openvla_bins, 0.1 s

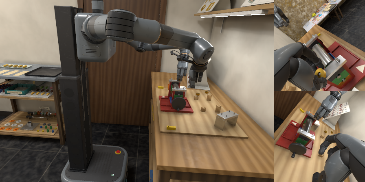R 276 -25 894, -4 93 37, 31 -34 88, 28, tips 18 16 108, 27 77 109, 6 44 75, -13 40 66. L 289 -88 1221, -4 93 36, 22 -34 91, 18, tips 16 -30 123, 25 -64 124, 6 -65 124, -13 -40 64. Base. Camera 1283, 4 -93 -37

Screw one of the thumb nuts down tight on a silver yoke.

128 128 128 128 128 128 73 128 128 128 128 128 128 128 128 128 128 128 128 128 128 128 127 145 135 8 128 128 128 128 128 128 128 128 128 128 128 128 128 128 128
